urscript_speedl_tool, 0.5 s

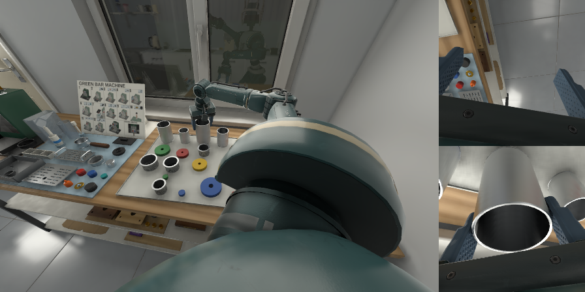R -87 401 639, -10 97 24, -91 0 -40, 76. L -405 166 114, 0 100 0, -50 0 -87, 110. Base. Head -60 40. Camera 517, 0 64 77, 100 0 0

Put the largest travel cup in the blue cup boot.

speedl(in_tool([-0.008, -0.090, -0.196, 0.06, 0.00, 0.22]), a=5) # right
rq_move(105) # right
speedl(in_tool([0.000, 0.000, 0.000, 0.00, 0.00, 0.00]), a=5) # left
rq_move(0) # left
set_base([0.000, 0.000, 0.000])
set_head([0.00, 0.00])
